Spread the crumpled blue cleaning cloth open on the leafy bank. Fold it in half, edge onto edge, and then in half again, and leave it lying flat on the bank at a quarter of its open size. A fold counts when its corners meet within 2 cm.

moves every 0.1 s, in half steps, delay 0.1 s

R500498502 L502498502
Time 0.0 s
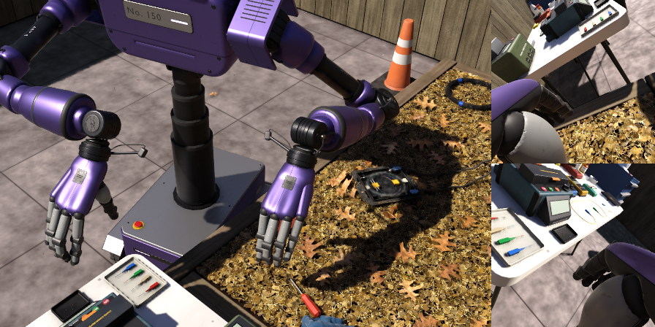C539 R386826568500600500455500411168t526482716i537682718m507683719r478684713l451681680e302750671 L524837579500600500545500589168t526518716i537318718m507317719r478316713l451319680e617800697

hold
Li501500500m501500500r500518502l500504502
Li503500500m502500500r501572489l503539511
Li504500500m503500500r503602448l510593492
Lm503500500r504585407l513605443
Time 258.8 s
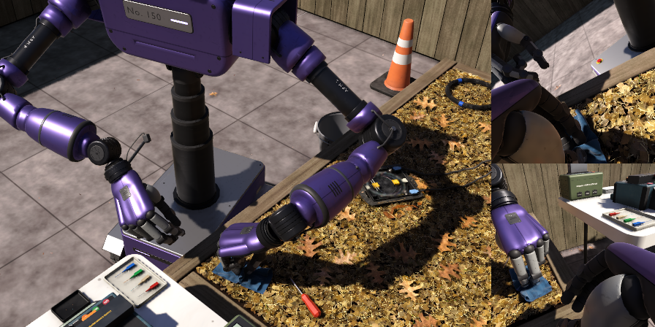C539 R442852602561579507511500401026t526556718i542608719m511608719r483570616l463568605e289775691 L498872576499600500589501455004t526433716i540401718m511403718r483427599l462428589e610786639

Lm500500501r500500505l501502505
Lt500504501r500502506l501502506
Lt500505501i500498501l501501503
Lt499508502i501495502m500495501r499501503l501501503
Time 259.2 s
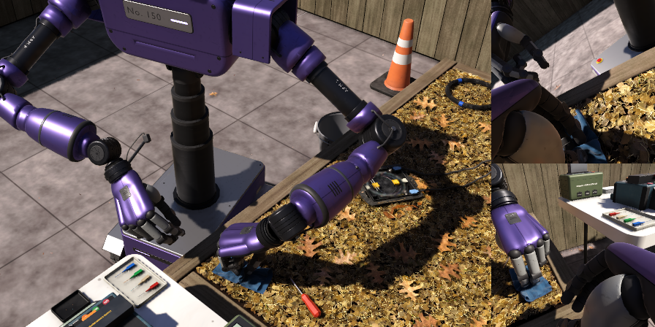C539 R442852602561579507511500401026t526556718i542608719m511608719r483570616l463568605e289776691 L498872576499600500589501455005t527433716i541401718m511403718r483428605l462430595e610786639

Lt499514502i501488502m500487501r500501507l501502505
Lt500517502i501484502m500482501r500501508l501503505
Lt500516501i500484501m500484500r500501507l501502505
Lt500514501i500487501m500488500l501500503
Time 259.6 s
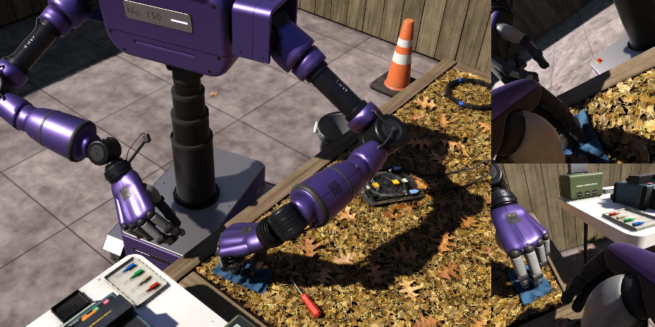C539 R442852602561579507511500401026t526556718i542608719m511608719r483570616l463568605e289776691 L498872576500600500589500455031t526446717i541390719m511387719r483429614l463433602e610786639

Lt500512501i500489501m500492501
Lt500510501i501491501r500500501l500499502
Lt500509501m501497501
Lt500504501
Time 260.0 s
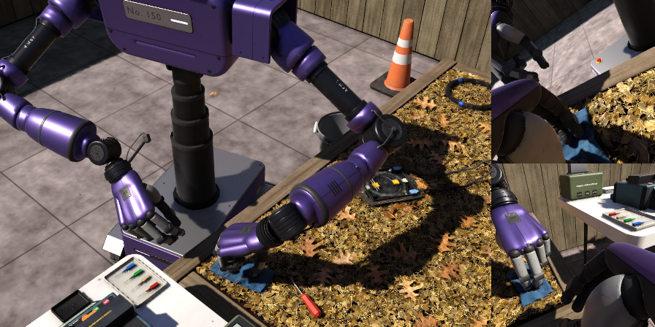C539 R442852602561579507511500401026t526556718i542608719m511608719r483570616l463568605e289776691 L498872576500600500589500455045t526453717i541382719m511381719r483430616l463432604e610786639

Lt501495500i500501500m500502500r500500498l501499498
L504506504t501486498i500506499m499506498r500500495l501499495
Lt502479495i499510498m499509497r500500495
Lr500500495l501499496
Lt500495499i499505500m500503500r500500495l501499496
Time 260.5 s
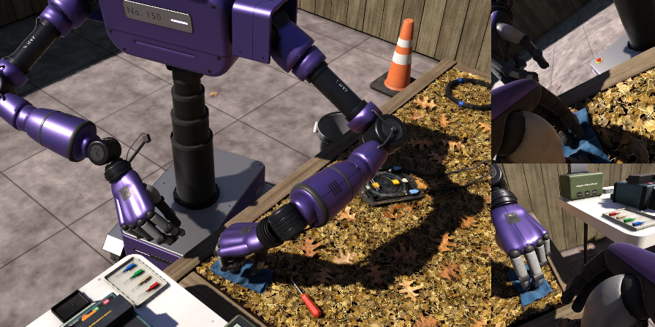C539 R442852602561579507511500401026t526556718i542608719m511608719r483570616l463568605e289776691 L498872576500600500589500455028t527440715i541386718m510387717r483430611l463431600e610786639

L504502500t499505502i500500501m500499501r500499495l501499496
Lt499508503m500498502r500499495l501499496
Lt499507503r500499495l500499496
Lt500505502i501499501r499499495l500499496
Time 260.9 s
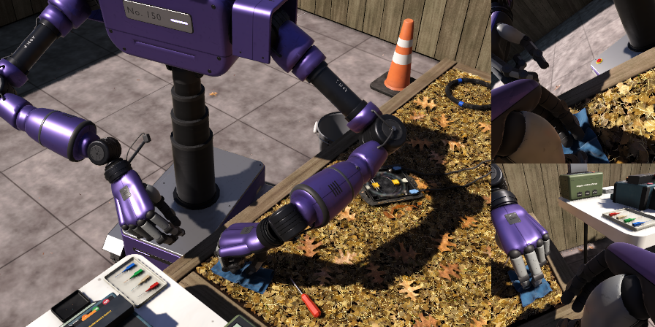C539 R442852602561579507511500401026t526556718i542608719m511608719r483570616l463568605e289776691 L498872576499600500589501455023t527438715i541390718m510389717r483429606l463429595e610786639

Lt500504501r499498497l500499498
Lr499498501l500500501
Lr500499504l501501504
Lt500503501m501499501r500501506l501502505
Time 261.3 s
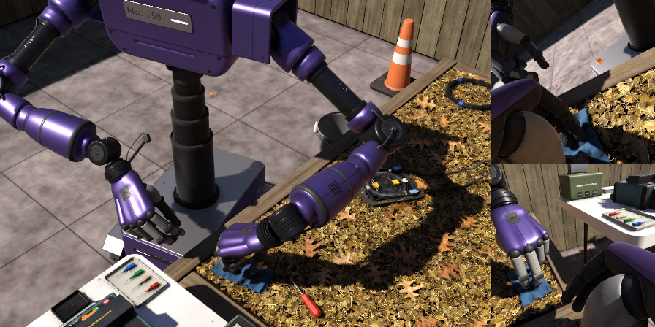C539 R442852602561579507511500401026t526556718i542608719m511608719r483570616l463568605e289776691 L498872576499600500589501455027t527442716i541390719m510388718r483428602l462428592e610786639

Li500498501r500501503l501502504
Lt500505501i500496501m500498501r500501503l500501503
Lt500510501i500492501m500494500r500500503l501502504
Lt500514501i500489500m500491500r500500504l501501507
